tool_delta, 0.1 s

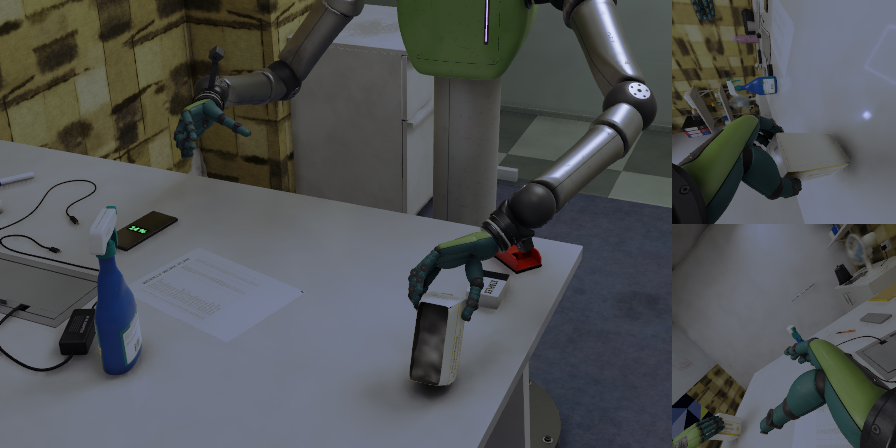R -246 706 1721, 59 19 -78, -77 -15 -62, 96, tips 15 -12 123, 21 106 124, 4 106 125, -13 107 122, -28 104 102. L 141 865 1349, -31 63 -71, 92 0 -39, 62, tips 14 -7 124, 21 -84 125, 4 -85 125, -12 -85 122, -27 -81 109. Camera 984, -2 46 89, 100 4 0

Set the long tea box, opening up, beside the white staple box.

R500500500 L530501483500503500485t503494500i500503500m500502500r500502500l500500500
